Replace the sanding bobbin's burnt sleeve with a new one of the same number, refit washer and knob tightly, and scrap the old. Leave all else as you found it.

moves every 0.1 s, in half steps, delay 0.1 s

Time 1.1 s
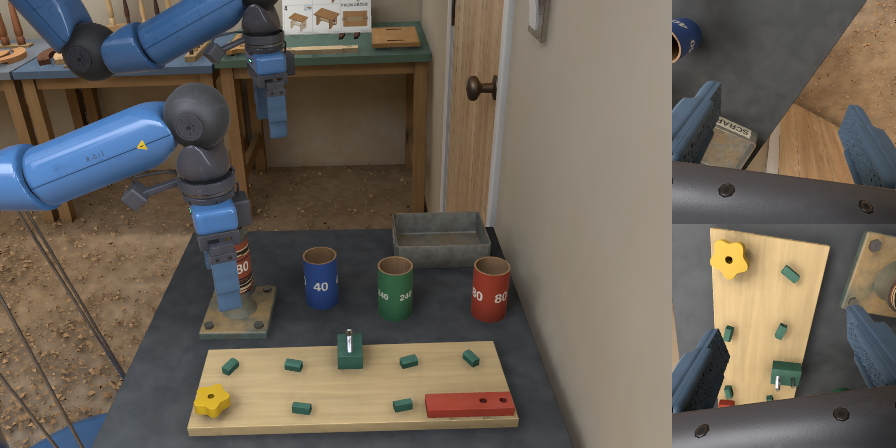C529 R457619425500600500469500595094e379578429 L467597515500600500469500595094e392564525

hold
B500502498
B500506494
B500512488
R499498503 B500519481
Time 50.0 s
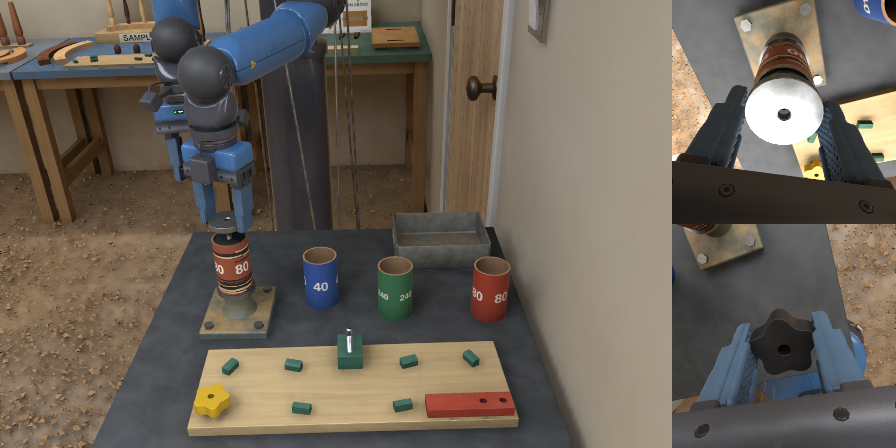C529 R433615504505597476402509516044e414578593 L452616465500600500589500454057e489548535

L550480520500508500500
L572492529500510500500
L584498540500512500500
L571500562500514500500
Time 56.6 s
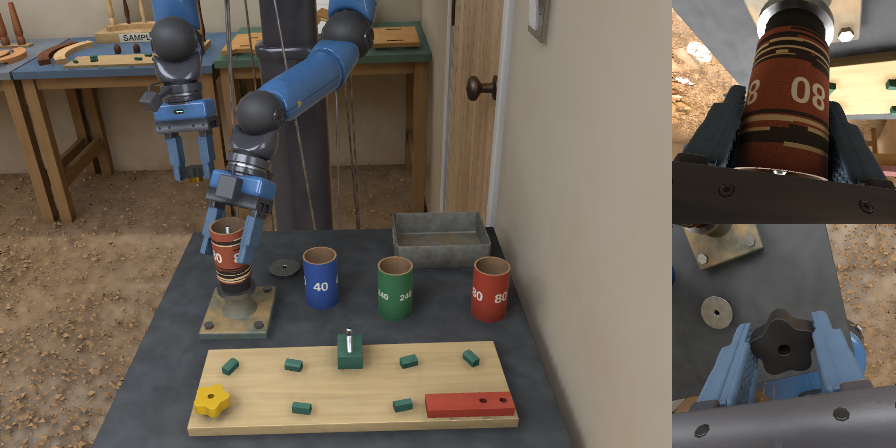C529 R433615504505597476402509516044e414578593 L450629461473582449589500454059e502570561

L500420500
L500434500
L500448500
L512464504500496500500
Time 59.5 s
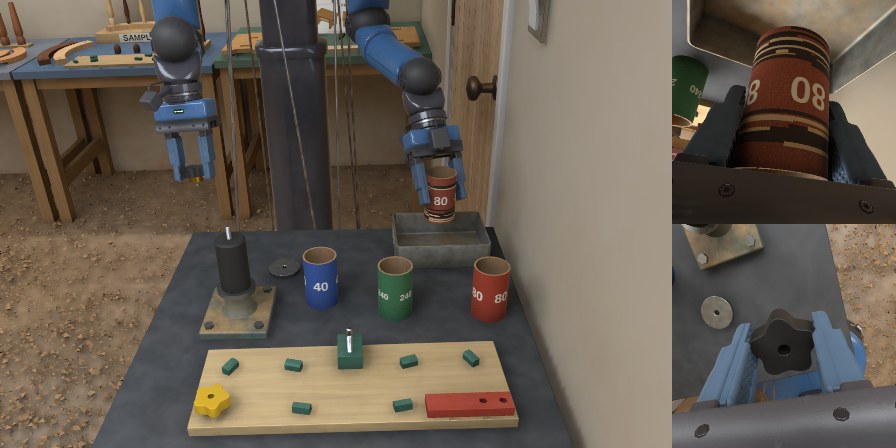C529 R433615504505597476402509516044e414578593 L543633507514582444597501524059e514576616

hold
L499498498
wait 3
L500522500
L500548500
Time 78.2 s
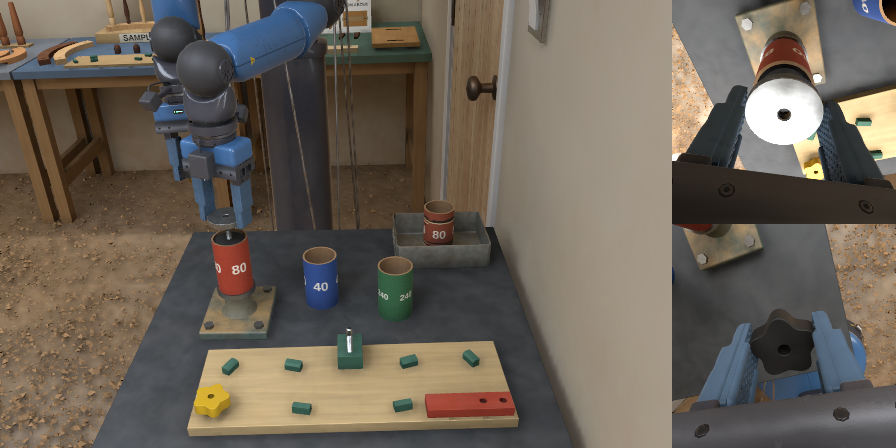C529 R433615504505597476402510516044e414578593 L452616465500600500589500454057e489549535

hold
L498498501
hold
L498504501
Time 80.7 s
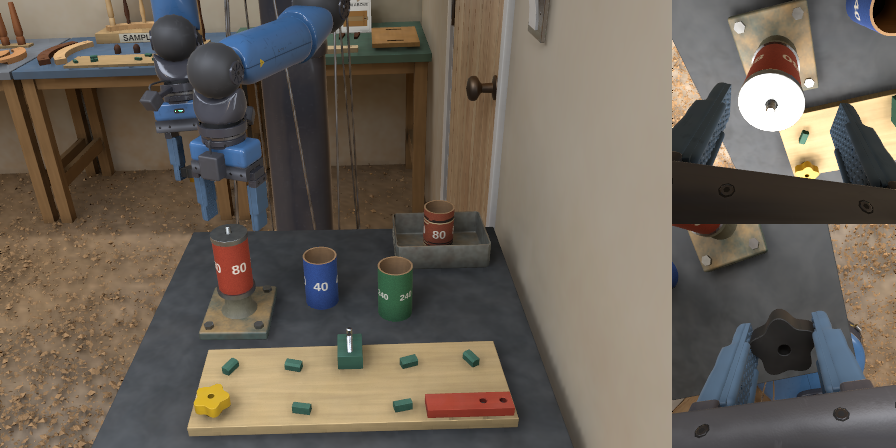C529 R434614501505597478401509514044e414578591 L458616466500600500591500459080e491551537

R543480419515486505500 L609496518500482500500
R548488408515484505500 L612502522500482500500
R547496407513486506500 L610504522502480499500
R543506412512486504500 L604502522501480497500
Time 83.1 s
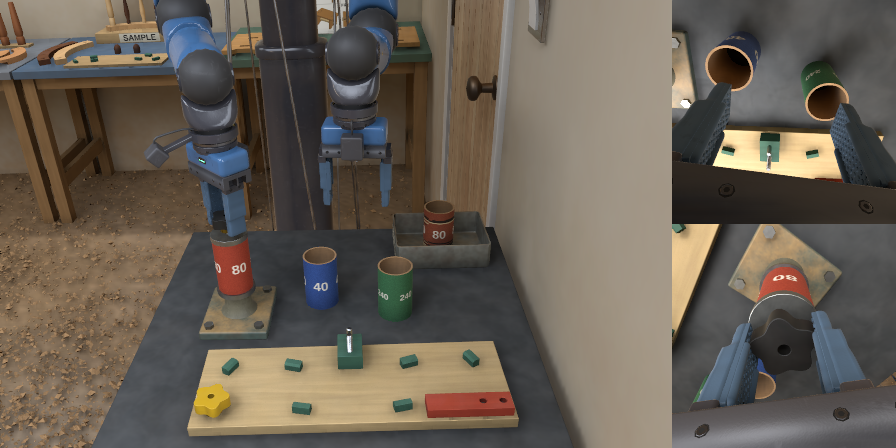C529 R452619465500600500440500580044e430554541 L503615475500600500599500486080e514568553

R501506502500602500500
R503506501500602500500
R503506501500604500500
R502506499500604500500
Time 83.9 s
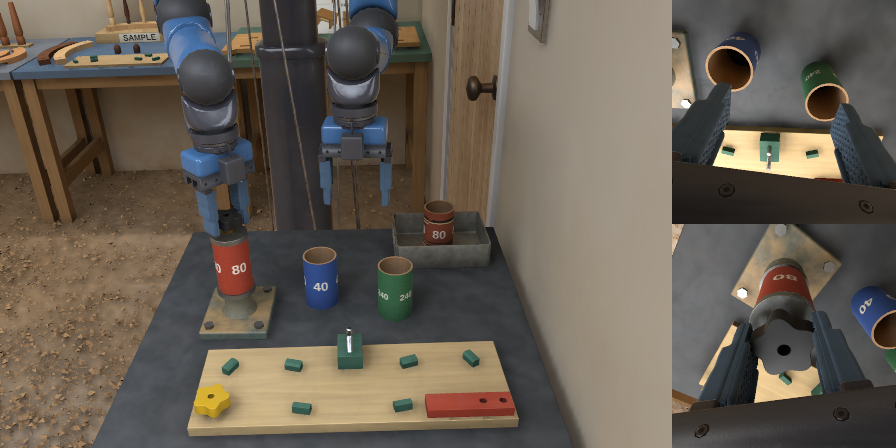C529 R452619465500600500580500560044e430554541 L503615475500600499599500486080e514568553

R502506499500604500500
R502506499500604500500
R501506497500604500500
R499506498500604500500
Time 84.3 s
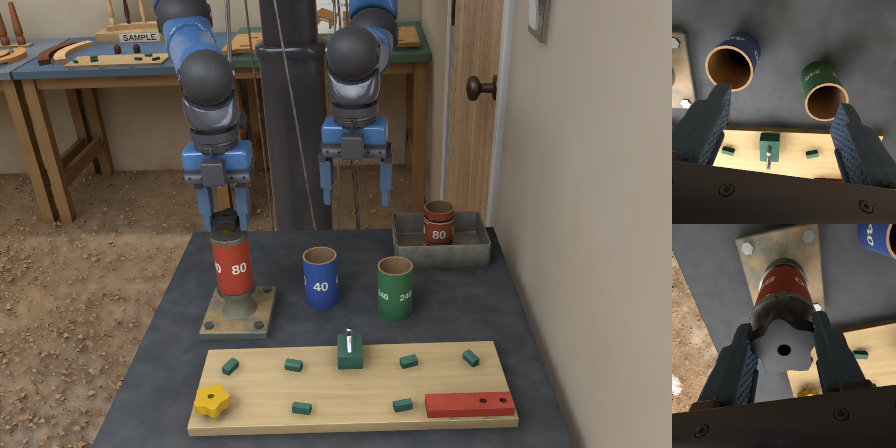C529 R453619465500600500599500486044e430554541 L503615475500600499599500486080e514568553

R499506498500604500500
R499506498500604500500
R499506498500604500500
R499506498500604500500
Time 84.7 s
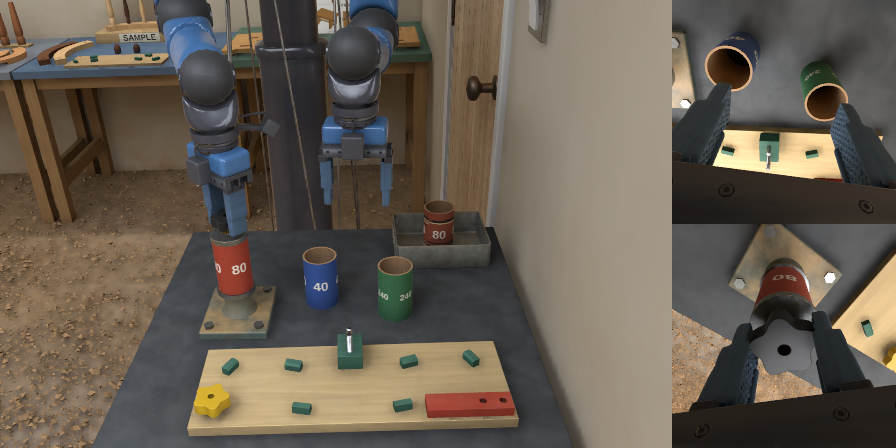C529 R453619465500600500561500421044e430554541 L503615475500600499599500486080e514568553

R499506498500604500500
R500506500500604500500
R498506501500604500500
R498506501500604500500
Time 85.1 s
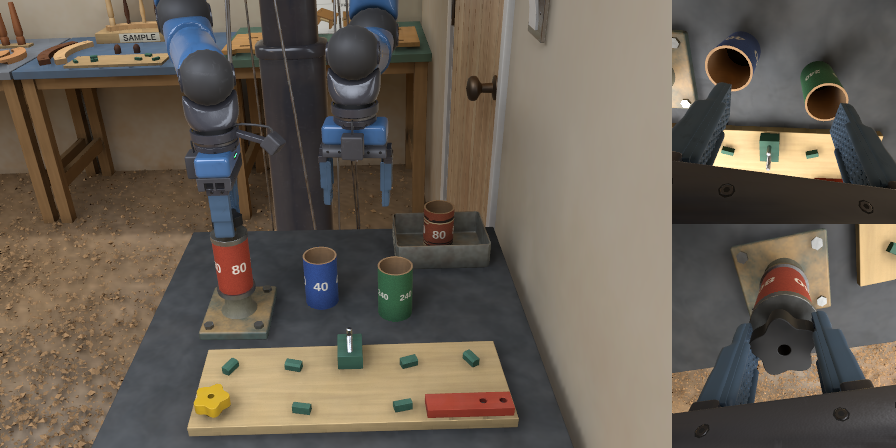C529 R453619465500600500497500400044e430554541 L503615475500600500599500486080e514568553

R498506501500604500500
R498506501500602500500
R498506501500596500500
R498506501500562500500
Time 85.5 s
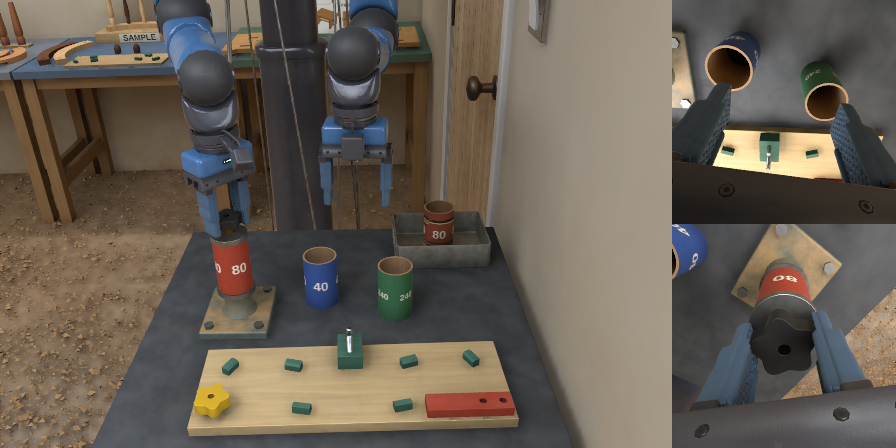C529 R453619465500600500422500438044e430554541 L503615475500600500599500486080e514568553

hold
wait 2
R499506503500500500513
hold
hold
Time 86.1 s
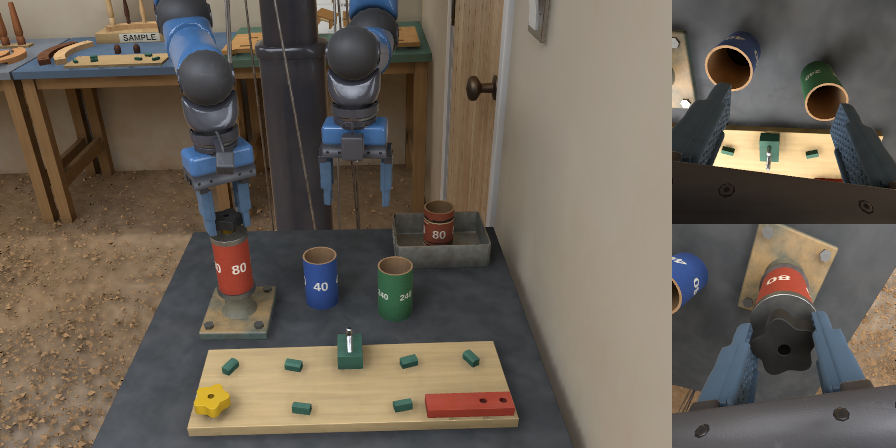C529 R453619465500600500412500453044e430554541 L503615475500600500599500486080e514568553

hold
hold
hold
R500498500500476500500
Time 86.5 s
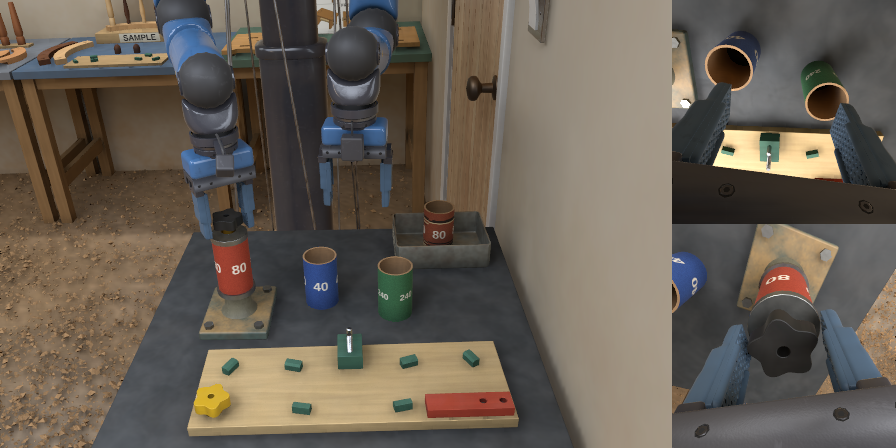C529 R452620465500600500412500453057e430555541 L503616475500600500599500486080e514568553

R500498500500434500500
R500498500500406500500
R500500500500396500500
R500500500500394500500
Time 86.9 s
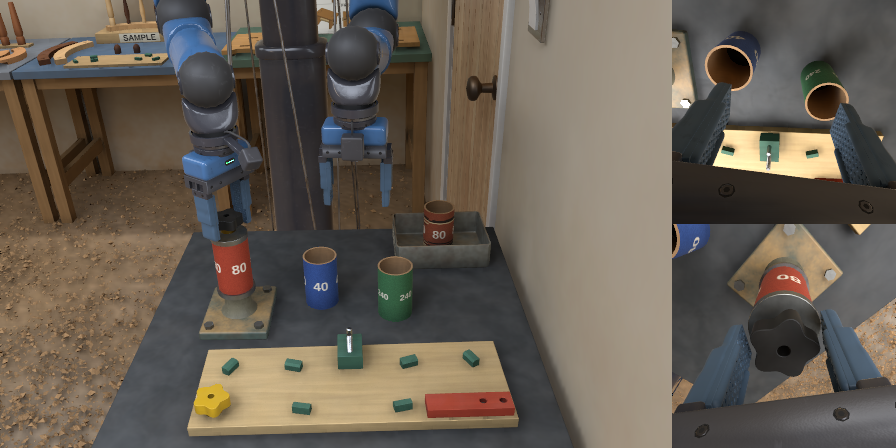C529 R452620465500600500448500415057e430554541 L503615475500600500599500486080e514568553

R500498500500394500500
R500498500500394500500
R501498502500394500500
R501498502500394500500
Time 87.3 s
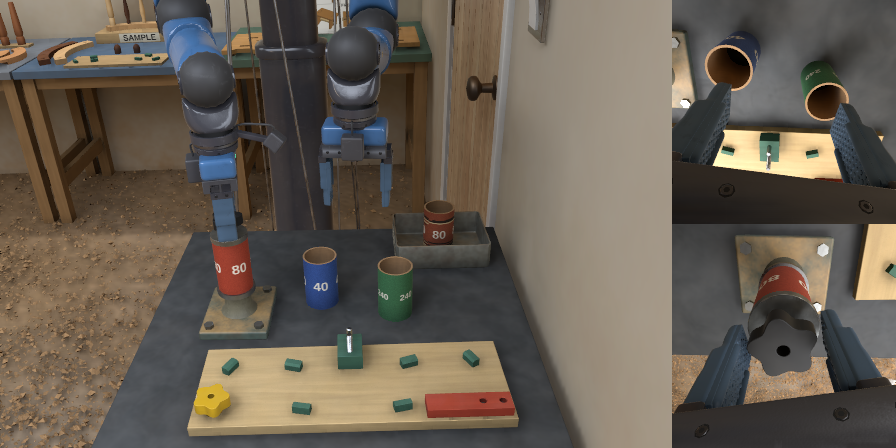C529 R452620465500600500526500403057e430554541 L503616475500600500599500486080e514568553

R500500500500394500500
R500500500500394500500
R500498500500394500500
R500498500500396500500
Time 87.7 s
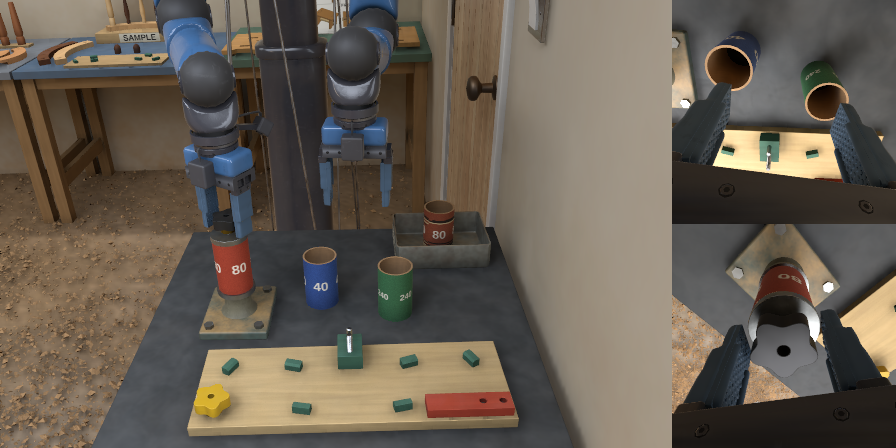C529 R453620465500600500588500452057e430554541 L503616475500600500599500486080e514568553

R500500500500394500500
R500500500500394500500
R501498502500396500500
R501498502500394500500
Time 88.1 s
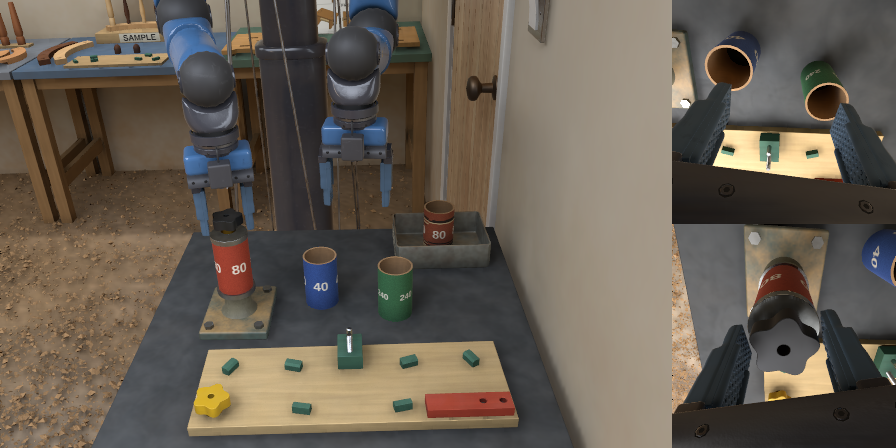C529 R453620465500600500595500530057e430554541 L503616475500600500599500486080e514568553

R500500500500394500500
R500500500500394500500
R500498500500394500500
R500498500501396502500
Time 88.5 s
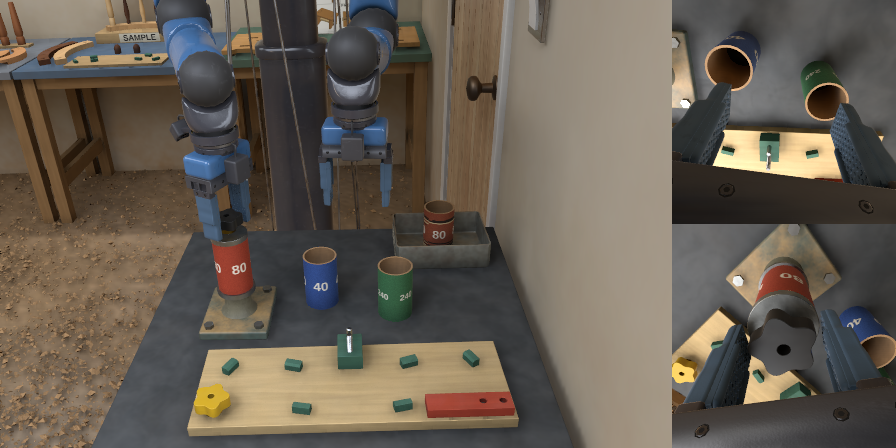C529 R453620465500600500544500590057e430554541 L503616475500600500599500486080e514568553

R500498500500394500500
R501500502500394500500
R499500503500394500500
R500498500500394500500
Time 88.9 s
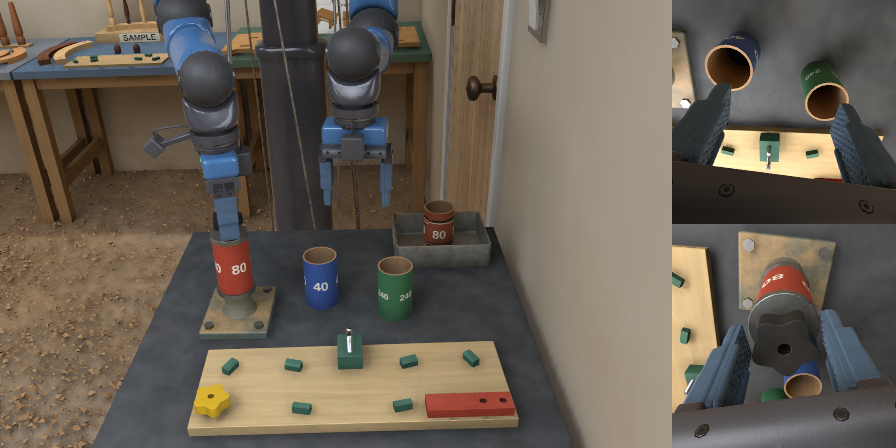C529 R453619465500600500475500597057e430554541 L503616475500600500599500486080e514568553

R500498500500394500500
R500500500500396500500
R500500500500394500500
R500498500500418500500
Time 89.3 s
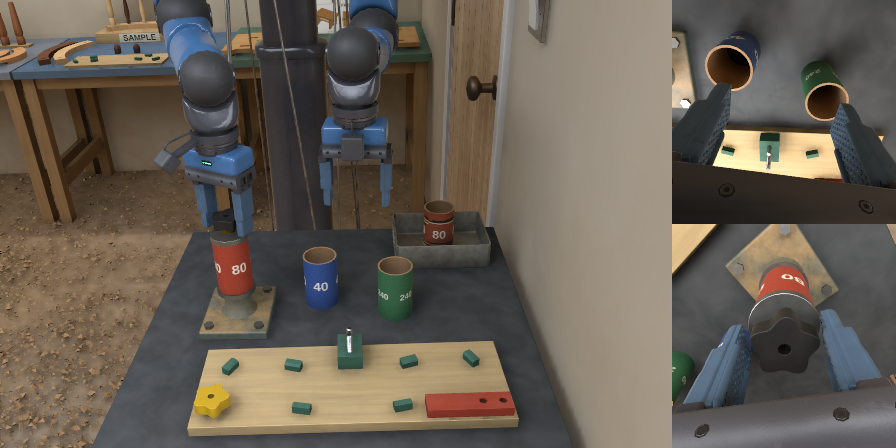C529 R453619465500600500413500549057e430554541 L503616475500600500599500486080e514568553

R500498500500462500500
hold
hold
R499500503500500500475
hold
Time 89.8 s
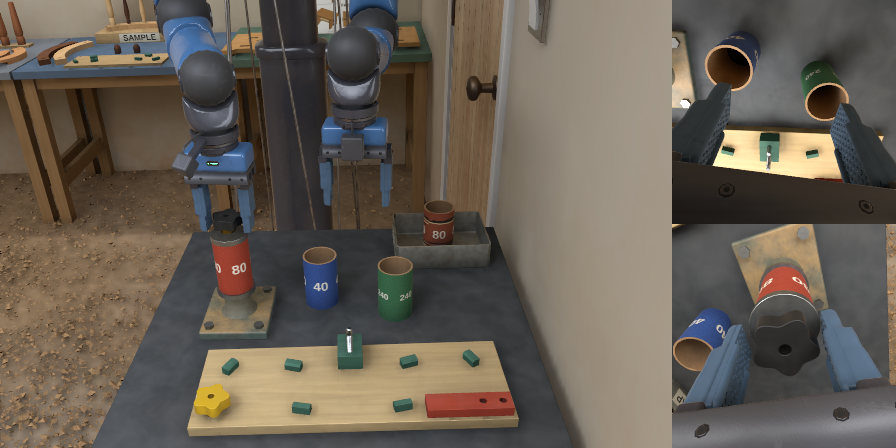C529 R453619465500600500401500514057e430554541 L503616475500600500599500486080e514568553

hold
hold
hold
hold
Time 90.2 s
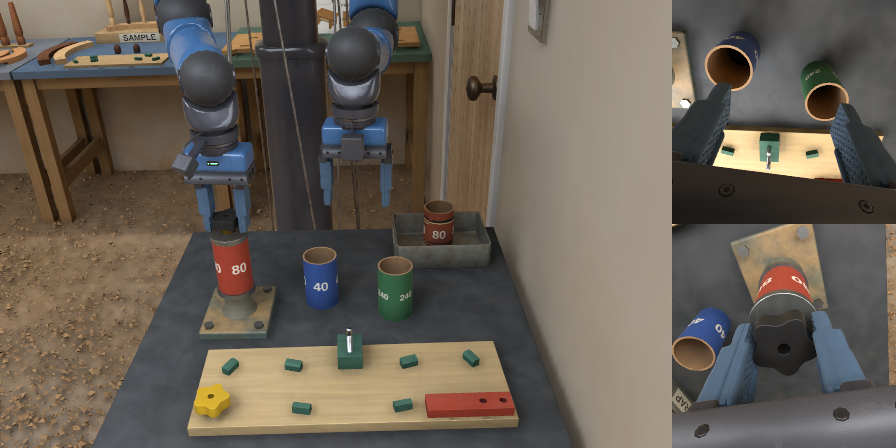C529 R453619465500600500401499514044e430554541 L503616475500600500599500486080e514568553

R500498500500508500500
R500498500500544500500
R500498500498584501500
R500498500498602501500
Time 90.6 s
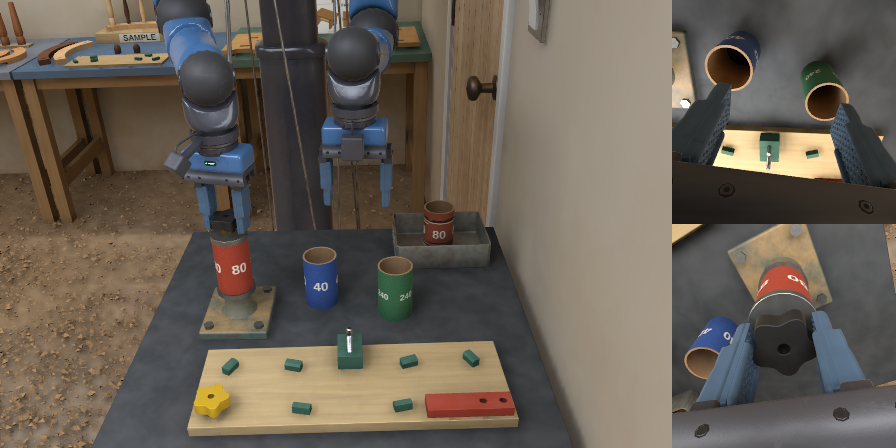C529 R453619465500600500407500536044e430554541 L503616475500600500599500486080e514568553

R500498500500606500500
R500498500498606501500
R500500500498606501500
R500500500498606501500
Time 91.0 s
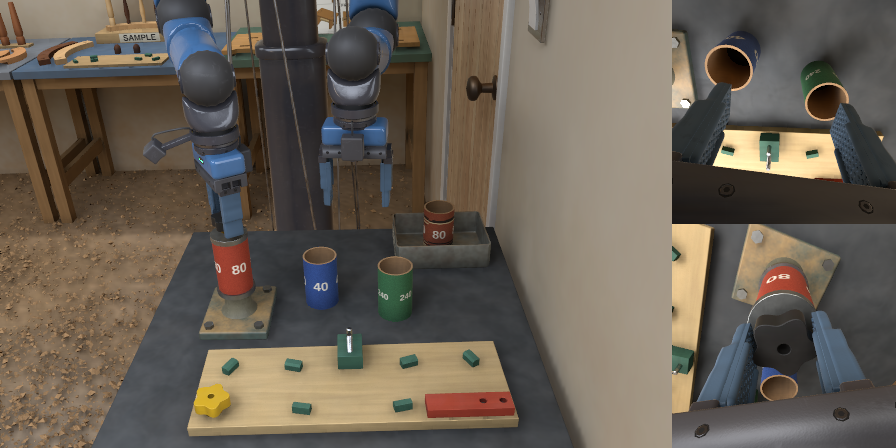C529 R453619465500600500462500592044e430554541 L503616475500600500599500486080e514568553

R500500500498606501500
R500500500498606501500
R500500500498606501500
R500500500498606501500
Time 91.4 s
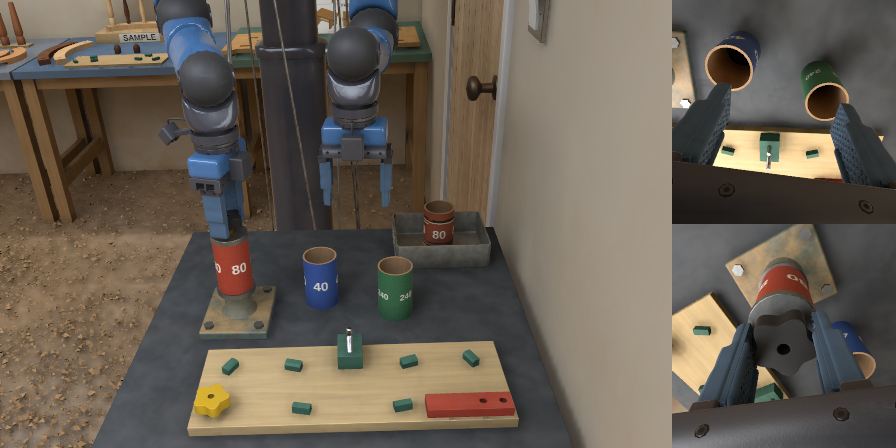C529 R453619465500600500540500592044e430554541 L503616475500600500599500486080e514568553

R500500500498606501500
R500500500500606500500
R500500500500606500500
R500500500498606501500
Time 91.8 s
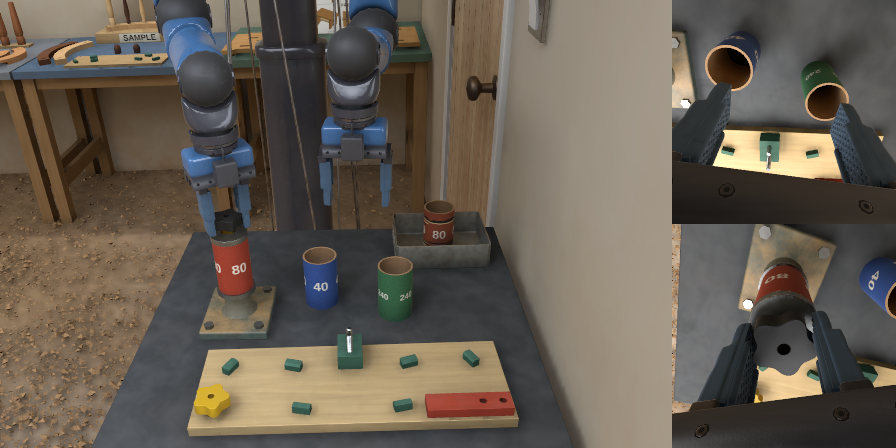C529 R453619465500600500594500534044e430554541 L503616475500600500599500486080e514568553

R500500500500606500500
R500500500500606500500
R500500500500606500500
R500500500500606500500
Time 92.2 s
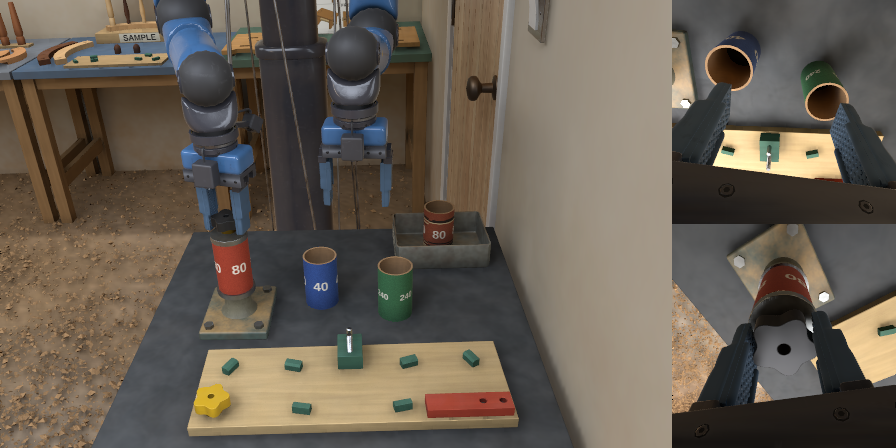C529 R452620465500600500590500456044e430554541 L503616475500600500599500486080e514568553

R500500500500606500500
R500500500500606500500
R500500500500606500500
R500500500500606500500
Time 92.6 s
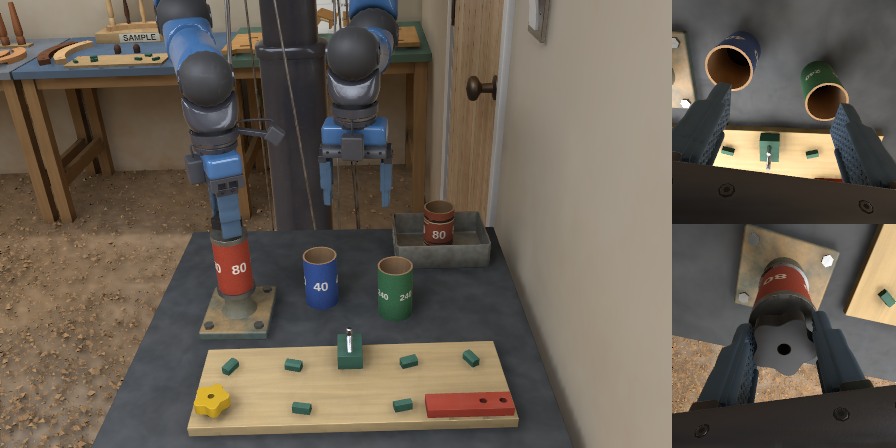C529 R452620465500600500539500408044e430555541 L503616475500600500599500486080e514568553

R500500500500606500500
R500500500500604500500
R500500500500606500500
R500500500500606500500
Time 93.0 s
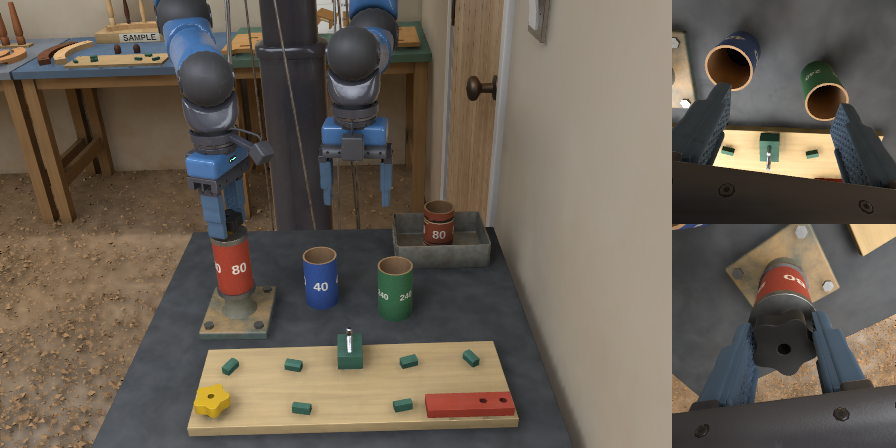C529 R452620465500600500452500412044e430555541 L503615475500600500599500486080e514568553

R500500500500598500500
R500500500500560500500
R500500500500522500500
hold
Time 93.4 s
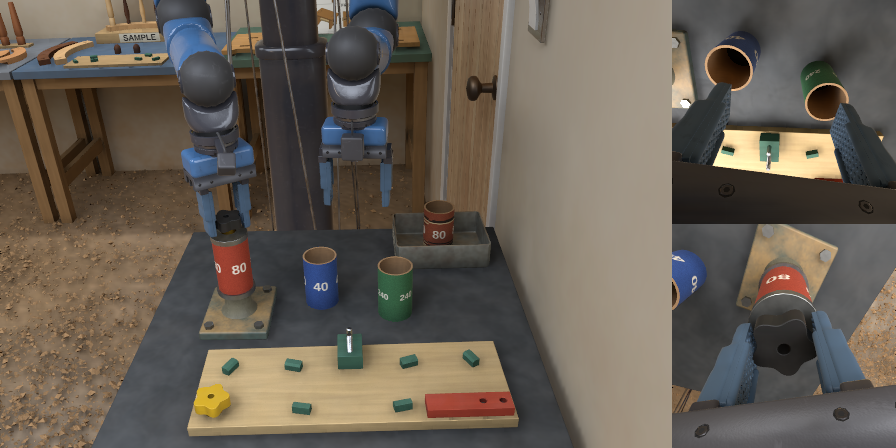C529 R452620465500600500413500451044e430554541 L503616475500600500599500486080e514568553

hold
R500500500500500500513
hold
hold
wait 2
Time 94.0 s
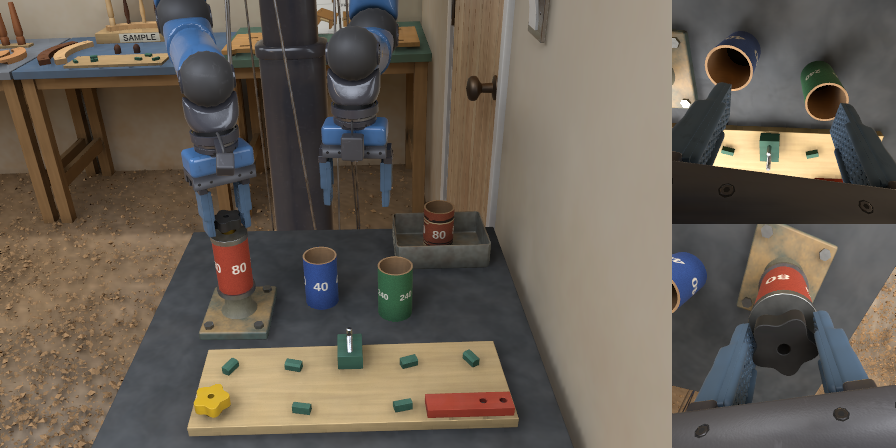C529 R452620465500600500412500453053e430554541 L503616475500600500599500486080e514568553

hold
R500498500500492500500
R500498500500454500500
R501500502500416500500
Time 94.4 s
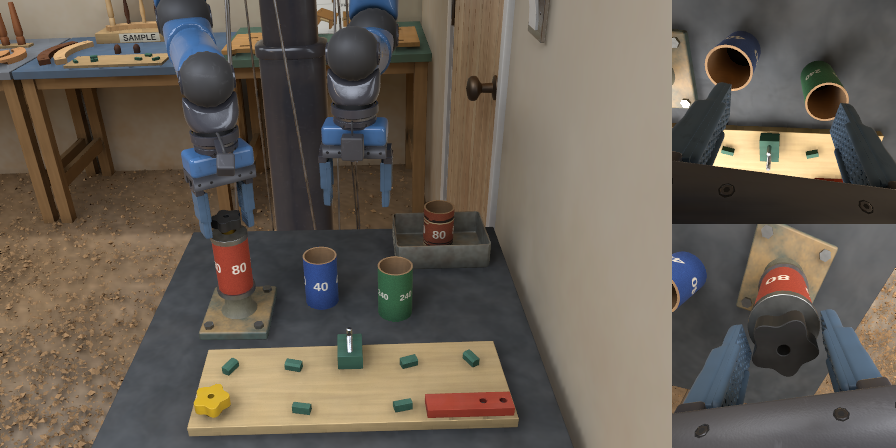C529 R452620465500600500413500451057e430554541 L503616475500600500599500486080e514568553

R501500502500398500500
R500500500500394500500
R500498500500394500500
R500498500500394500500
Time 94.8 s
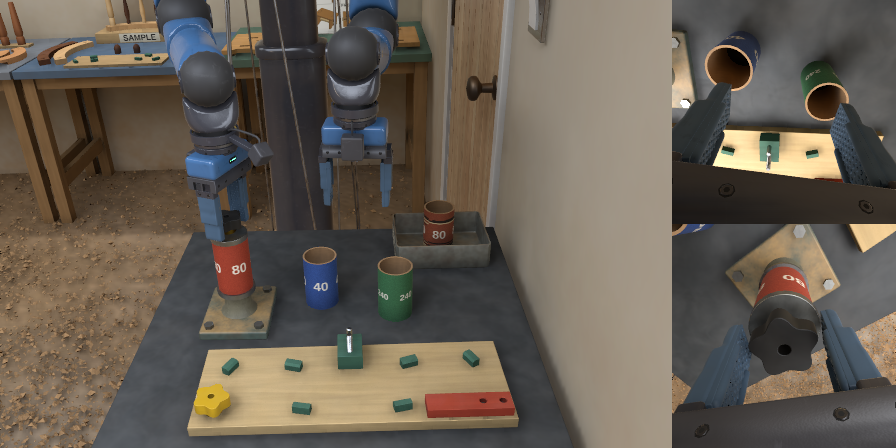C529 R453620465500600500466500406057e430555541 L503616475500600500599500486080e514568553

R500500500500394500500
R500500500500394500500
R500498500500394500500
R501498502500394500500
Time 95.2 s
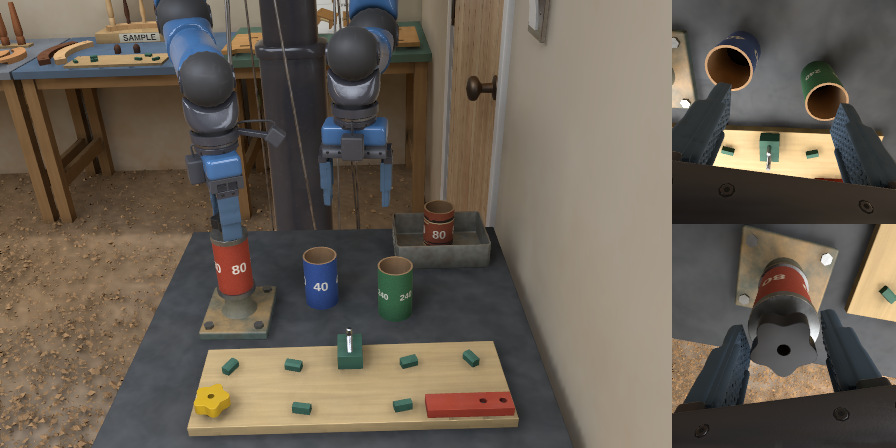C529 R453620465500600500545500411057e430555541 L503616475500600500599500486080e514568553

R501500502501394502500
R500500500501394502500
R500498500500394500500
R500500500500394500500
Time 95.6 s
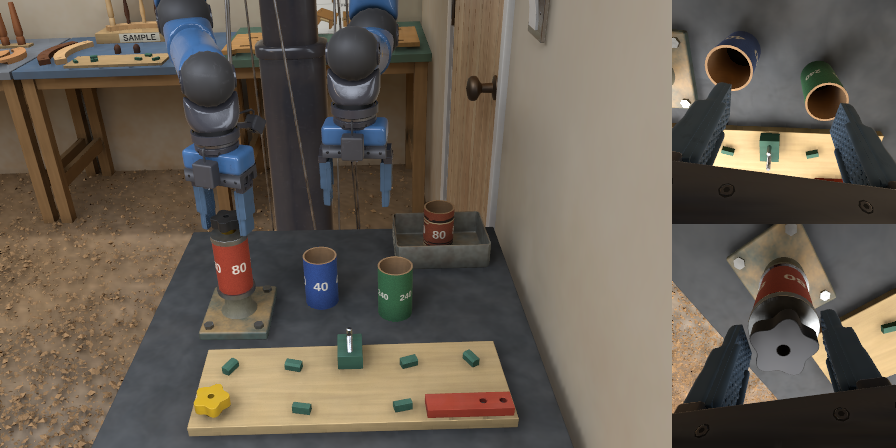C529 R453620465499600500596500471057e430554541 L503616475500600500599500486080e514568553

R498500501500394500500
R500498500500394500500
R501500502500394500500
R501500502501396502500
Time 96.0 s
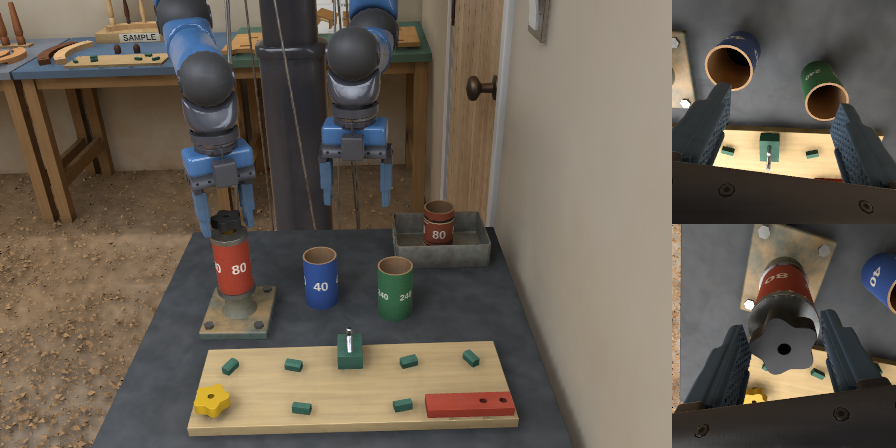C529 R452620465500600500587500549057e430555541 L503616475500600500599500486080e514568553

R500500500501396502500
R500498500500394500500
R500498500500394500500
R500500500500394500500
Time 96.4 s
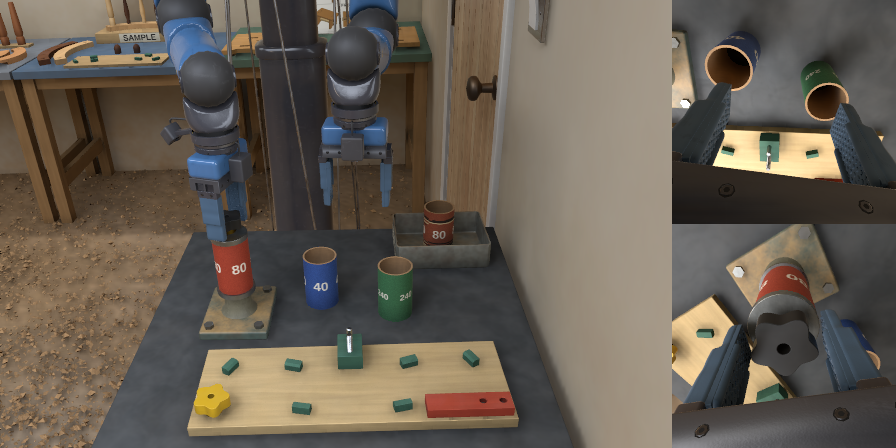C529 R453620465500600500525500597057e430555541 L503616475500600500599500486080e514568553

R500500500500394500500
R498500501500394500500
R500498500500394500500
R501498502500394500500
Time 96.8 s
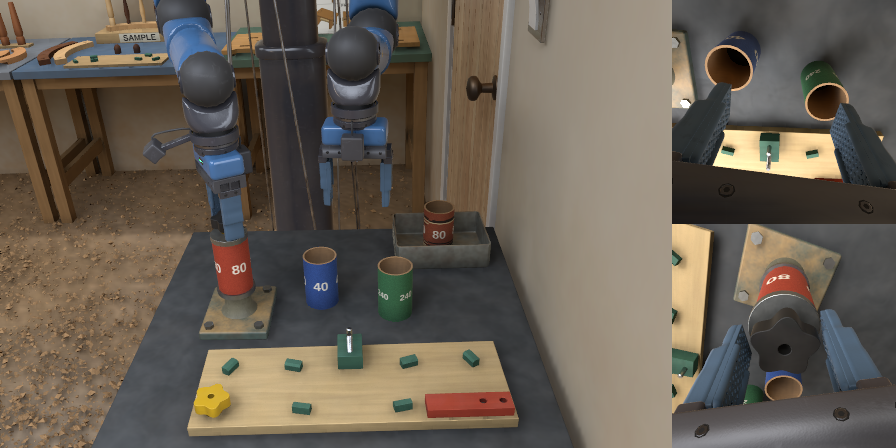C529 R452620465500600500447500585057e430554541 L503616475500600500599500486080e514568553

R501500502500394500500
R500500500500402500500
R500498500500440500500
R500500500500478500500
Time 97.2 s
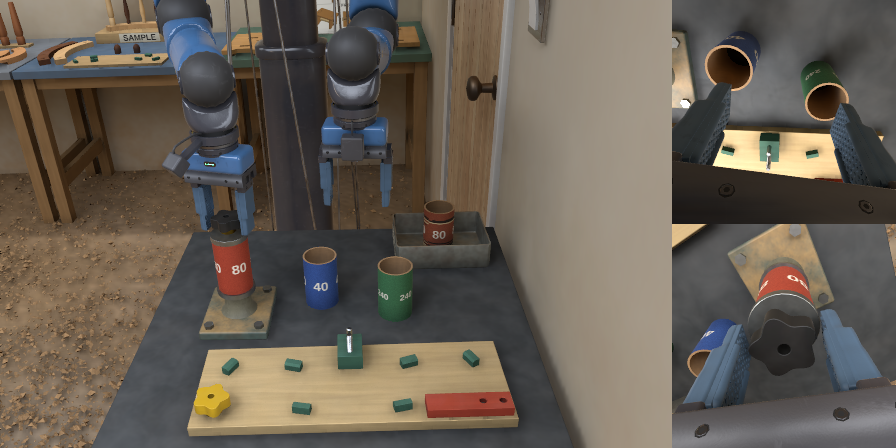C529 R453620465500600500403500523057e430554541 L503616475500600500599500486080e514568553

hold
hold
R500498500500502500475
hold
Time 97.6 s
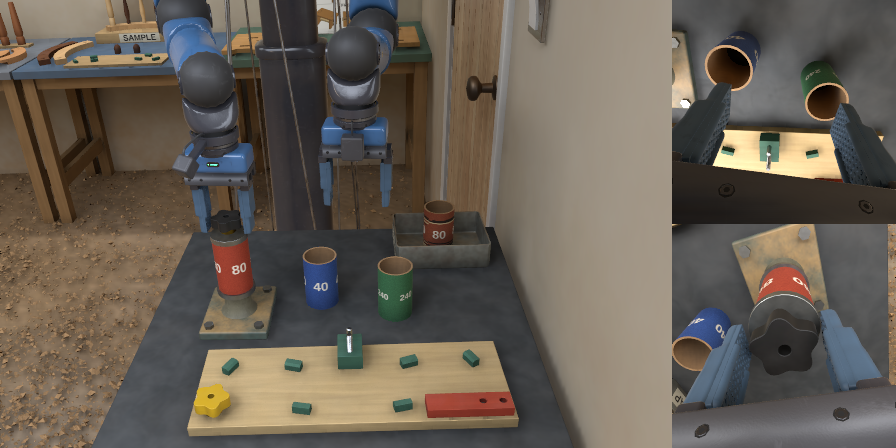C529 R453620465500600500401500513057e430554541 L503616475500600500599500486080e514568553

hold
hold
hold
hold
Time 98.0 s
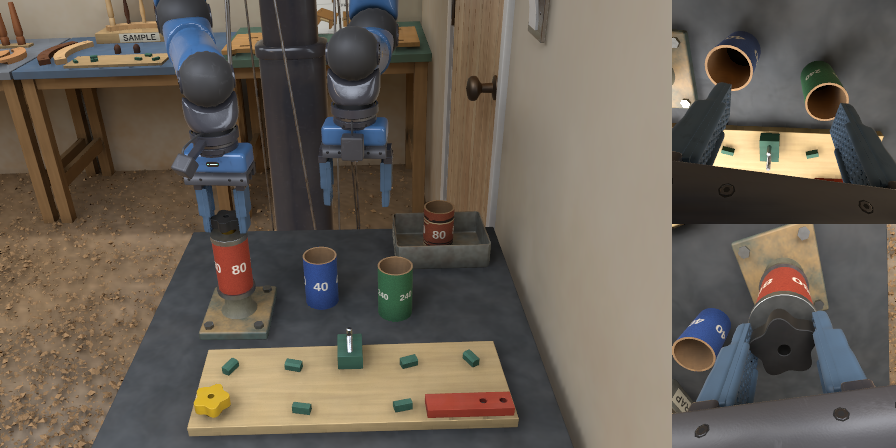C529 R452620465500600500401500514044e430554541 L503616475500600500599500486080e514568553

R501500502500506500500
R501500502500544500500
R501500502500586500500
R501500502500602500500
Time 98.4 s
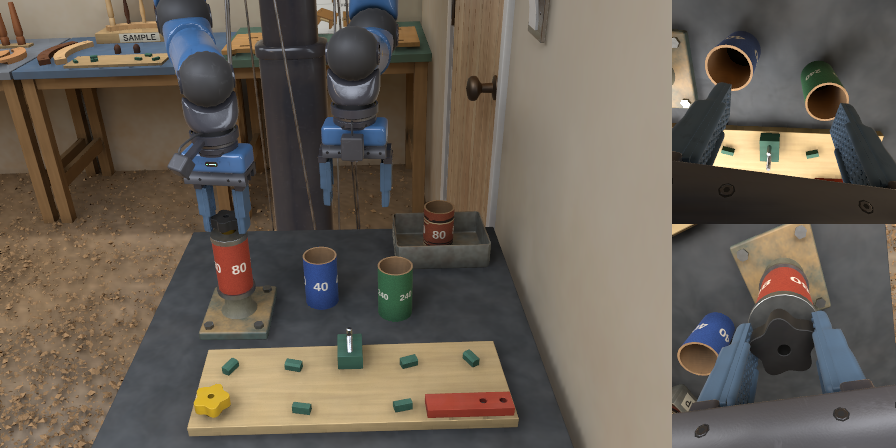C529 R452620465500600500402500520044e430554541 L503616475500600500599500486080e514568553

R501500502500606500500
R501500502500606500500
R501500502500606500500
R500500500500606500500
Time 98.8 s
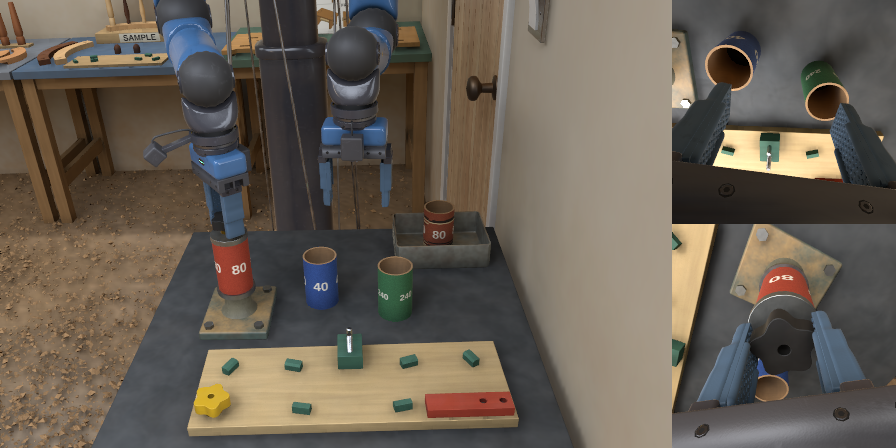C529 R452620465500600500452500588044e430554541 L503616475500600500599500486080e514568553

R500500500500606500500
R502500499500608500500
R502500499500606500500
R502500499500606500500
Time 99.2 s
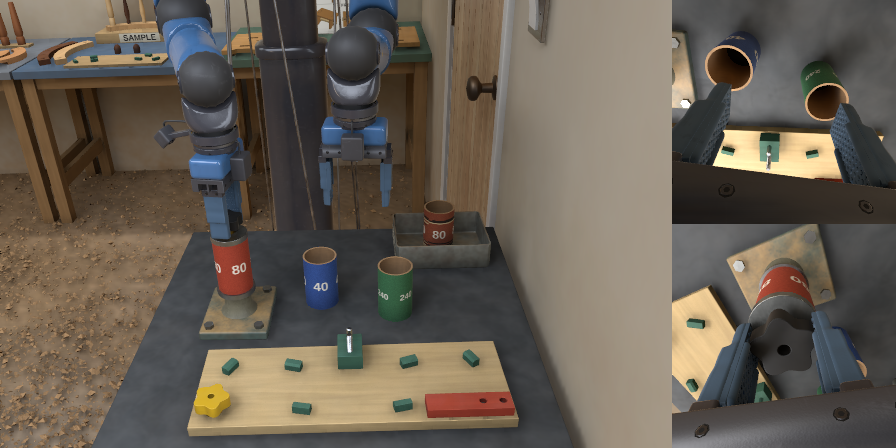C529 R452620465500600500531500595044e430554541 L503615475500600500599500486080e514568553

R500500500500606500500
R500500500500606500500
R500500500500606500500
R500500500500606500500
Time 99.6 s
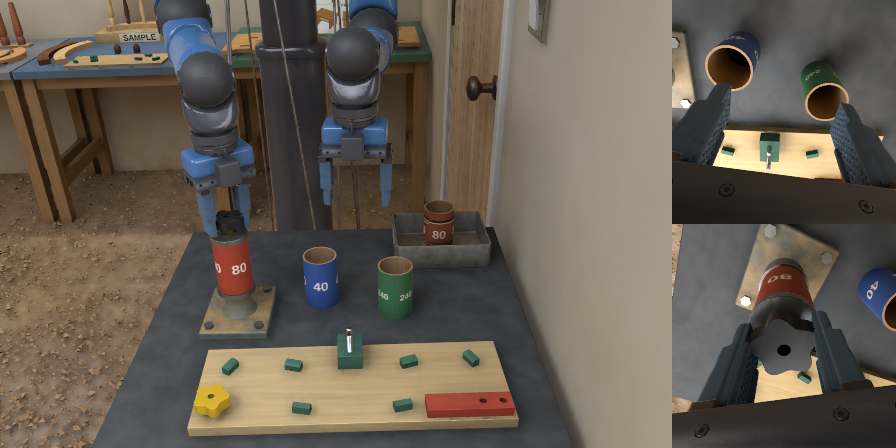C529 R452620465500600500590500543044e430555541 L503616475500600500599500486080e514568553

R500500500500606500500
R500500500500606500500
R500500500500606500500
R500500500500606500500
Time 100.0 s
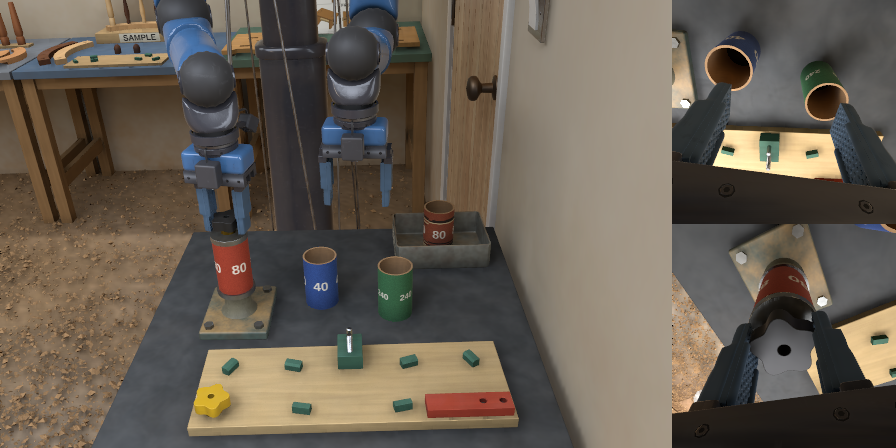C529 R453620465500600500594500465044e430555541 L503616475500600500599500486080e514568553

R500500500500606500500
R500500500500606500500
R500500500500606500500
R500500500500606500500
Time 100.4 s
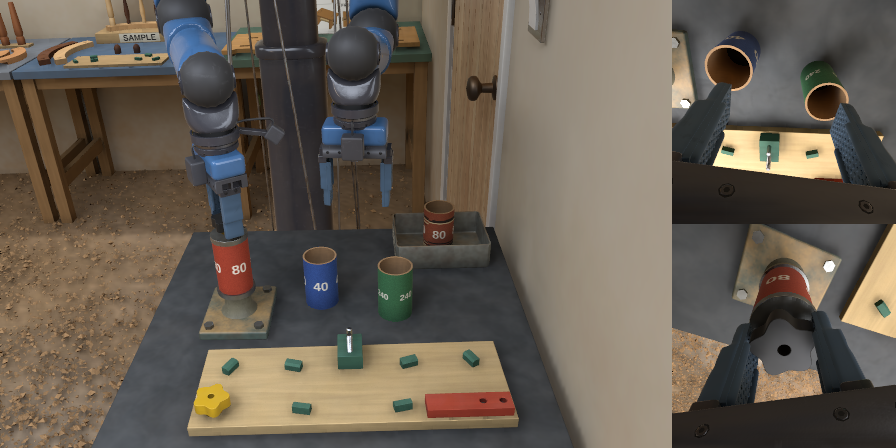C529 R453620465500600500539500408044e430554541 L503616475500600500599500486080e514568553

R500500500500606500500
R500500500500606500500
R500500500500606500500
R500500500500608500500
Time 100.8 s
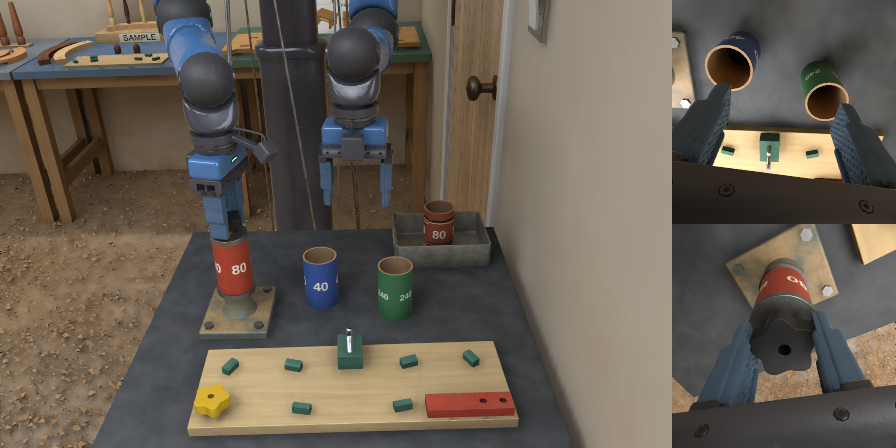C529 R453620465500600500461500408044e430554541 L503616475500600500599500486080e514568553

R500500500500598500500
R500500500500560500500
R500500500500522500500
hold
